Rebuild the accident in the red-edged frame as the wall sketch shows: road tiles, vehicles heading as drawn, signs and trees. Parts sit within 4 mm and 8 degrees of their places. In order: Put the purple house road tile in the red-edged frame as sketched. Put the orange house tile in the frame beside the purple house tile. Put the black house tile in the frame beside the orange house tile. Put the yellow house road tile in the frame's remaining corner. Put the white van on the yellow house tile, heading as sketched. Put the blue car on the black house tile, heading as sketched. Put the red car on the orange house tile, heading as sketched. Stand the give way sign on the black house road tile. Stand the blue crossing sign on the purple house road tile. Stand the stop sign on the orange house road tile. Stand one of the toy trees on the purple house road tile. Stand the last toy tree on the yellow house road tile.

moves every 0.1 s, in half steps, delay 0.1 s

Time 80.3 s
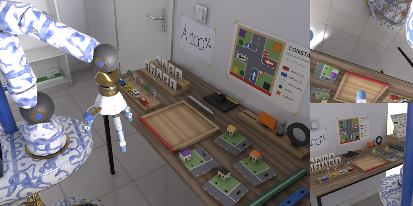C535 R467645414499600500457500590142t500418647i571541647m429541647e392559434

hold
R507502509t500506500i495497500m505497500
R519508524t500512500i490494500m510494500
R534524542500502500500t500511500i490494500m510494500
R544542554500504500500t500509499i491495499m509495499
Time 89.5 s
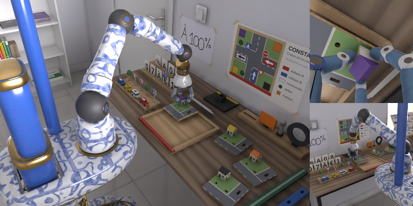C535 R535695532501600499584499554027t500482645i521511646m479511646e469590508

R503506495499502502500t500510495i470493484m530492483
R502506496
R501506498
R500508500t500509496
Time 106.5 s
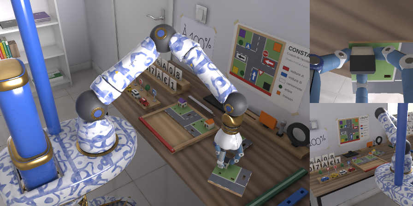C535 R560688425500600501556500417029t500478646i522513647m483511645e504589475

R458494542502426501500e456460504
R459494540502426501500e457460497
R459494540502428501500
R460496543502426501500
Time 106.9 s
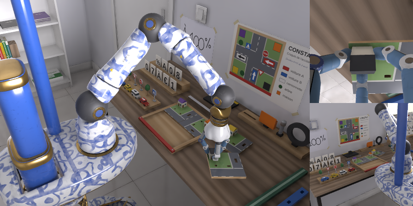C535 R552686434500600502591501458029t500478646i522513647m484511645e495580475

R459498540502426501500i475478482m518488489
R459500540501428503500
R458500542501426503500
R461502541501426503500e464476492
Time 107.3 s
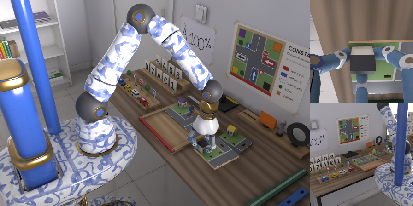C535 R543686442498600502599502510029t500478646i522513647m484511645e486573472

R461502541502426501500e466478493
R461502541500428500500
R461504541499428502500t501522489i476478483m517489490
R461506541501428503500
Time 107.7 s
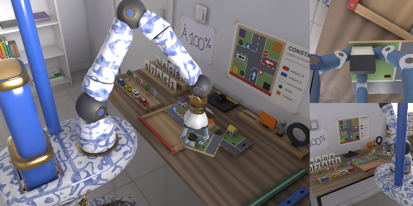C535 R534687451497600501580502560029t500478646i522513647m484511645e479569470

R460508543501426503500
R459508540501426503500
R459512540499428502500
R464516538499430502500
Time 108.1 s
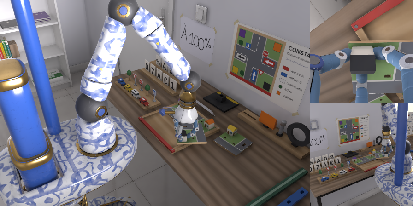C535 R526689460495600499538503593029t500478646i522513647m484511645e474566468

R469522532501436503500t501522489i475478482m516489491
R480524519501456503500
R491524509500472500500
R496516503
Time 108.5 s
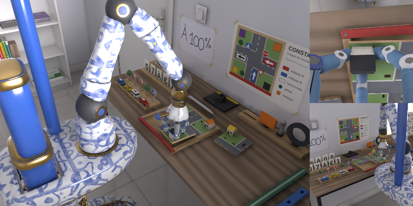C535 R520694465494600497498503600029t500478646i522513647m483511645e475566469

hold
R500500500502500501500t501522489m515489492
hold
hold
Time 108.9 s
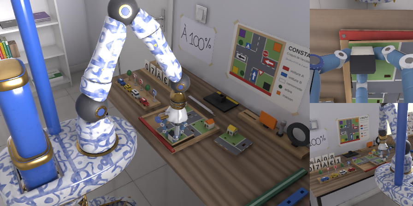C535 R520695466495600497495503600029t500478646i522513647m483511645e476567469

hold
R500502500499504502500
R502504501496508505500e508510520
R502508501
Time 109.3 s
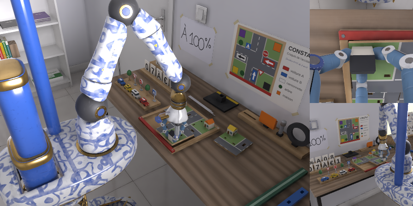C535 R520696466493600496497504600029t500478646i522513647m483510645e476568470

R503510499t501522489m514490492
R503508499
R505504503
R506502505t501522489
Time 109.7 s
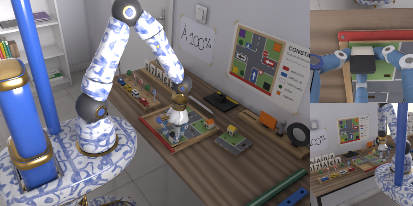C535 R521697466492600495498505600029t500478646i522513647m483511645e478569472

R504504502504500497500t501522489
R498508499504500495500t501522489m513490493
R499508497504500495500t501523489
R500510496503500495500t501523489
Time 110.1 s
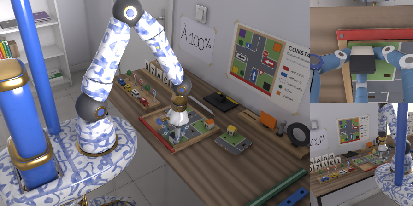C535 R521699466495600497498503600029t500478646i522513647m483510646e479569471

R501508494t501523489
R499504497501500498500t501523488i475477481
Rt501523488m512490493
Rt501523488
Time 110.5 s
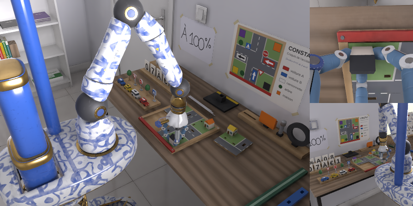C535 R521700465497600498498502600030t500477647i522513647m483510646e479569471

R500500500t501523488
Rt501516493i481485489m509493496
R500502500t500505498i494495497m503498499
Rt500499500i501500500m499500500
R500504500t500499500i501500500m499501500
Rt500498500i501500500m498501500
Rt500498500i502501500m498501500
Rt500494500i505503500m493504500
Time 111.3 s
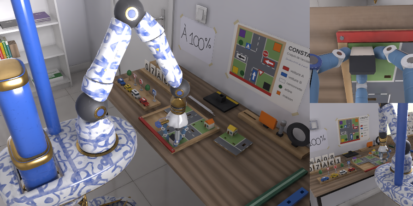C535 R521701465497600498498502600035t500474647i524514647m481512646e480569471

Rt500491500i507504500m491505501
Rt500494500i505502500
Ri501500500
R500488500t500497500i501500500m496502500
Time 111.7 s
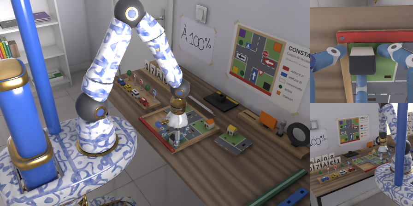C535 R521701465497600498498502600050t500467647i530517647m473516647e480569471

R500466500t500492500i506503500m492504500
R508444502500504500500t500491500i507505500m491505500
R526430506500514500500i506504500
R553434514501526498500
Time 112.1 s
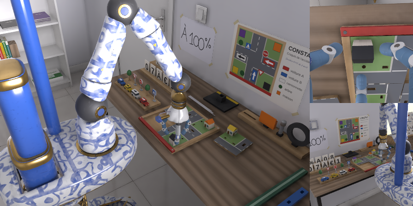C535 R523690466497600498502502600066t500458647i536521647m465521647e473565467

R585458521501536498500e520516527
R605482526501542498500e552538549
R614494530501544498500
R612496529501544498500
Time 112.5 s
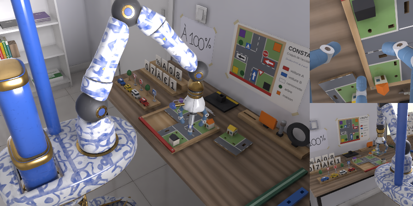C535 R544684471497600499531502595069t500457647i537521647m463521647e481572475

R611498528501542498500
R612502529502544496500
R612506529502544496500
R609510527502542496500
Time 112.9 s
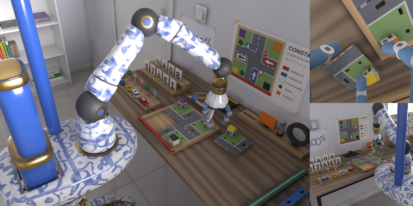C535 R567684477498600500559501581069t500457647i537521647m463521647e496585482

R605514526500540496500e567580518
R585520521500534496500e556574513
R555526515502524496500
R531524506502514496500
